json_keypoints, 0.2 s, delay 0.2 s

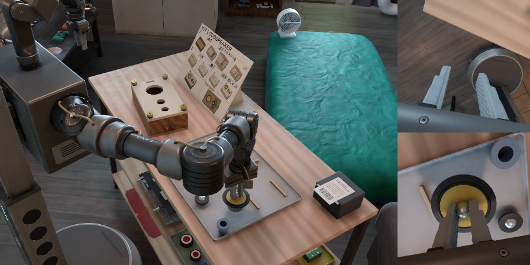R 399 -545 899, 0 0 -100, -96 26 0, 17. L 401 398 1053, 0 0 -100, -3 -100 0, 36. Base. Camera -285 -1124 1892, 51 57 -64, 75 -66 1
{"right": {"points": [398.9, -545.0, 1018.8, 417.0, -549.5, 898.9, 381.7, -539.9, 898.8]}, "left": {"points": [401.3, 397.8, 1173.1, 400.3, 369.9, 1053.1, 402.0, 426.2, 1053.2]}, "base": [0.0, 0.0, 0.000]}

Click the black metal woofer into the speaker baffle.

{"right": {"points": [431.5, -434.1, 1063.2, 441.5, -436.2, 943.2, 422.0, -431.1, 943.2]}, "left": {"points": [401.6, 399.3, 1172.4, 400.5, 371.2, 1052.3, 402.2, 427.6, 1052.4]}}
